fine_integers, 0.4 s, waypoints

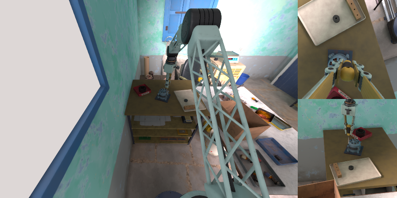R 999 23 224, 0 -1 -100, -89 46 0, 29. Base. Camera 64 211 837, 75 1 -66, 1 -100 0
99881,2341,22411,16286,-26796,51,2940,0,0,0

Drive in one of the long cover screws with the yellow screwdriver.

99947,2317,22216,23639,-20625,65,0,6,-10,1
